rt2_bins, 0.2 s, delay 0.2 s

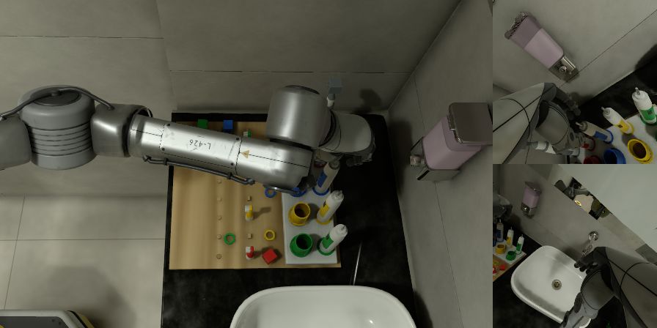R 619 61 388, 0 0 -100, 100 0 0, 104, tips 9 -10 133, 25 112 135, 7 113 135, -11 113 131. L 823 464 184, -1 13 -99, -98 -18 -1, 35, tips 14 -25 134, 26 -76 135, 7 -77 135, -11 -43 71. Camera 622 135 926, 4 39 -92, 100 0 5

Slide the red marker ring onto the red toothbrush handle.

0 128 128 128 128 128 128 0 128 128 128 128 128 128 128 128 128 128 128 128 128 128 128 128 128 128 120 125 145 128 124 110 128 128 146 103 128 128 128
